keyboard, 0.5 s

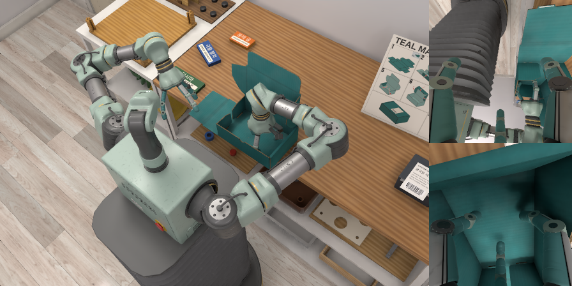R 20 1318 891, 0 100 0, -99 0 -13, 76, tips 0 -46 146, 39 23 147, -40 23 147. L -247 1210 980, 31 82 -48, 35 37 86, 142, tips 0 82 146, 71 -41 147, -70 -41 147. Base. Camera 1346, -10 83 56, 99 12 0

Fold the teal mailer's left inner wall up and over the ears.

R> d1 f13 s1 L> a73 f52 w20 k9 e12 l12
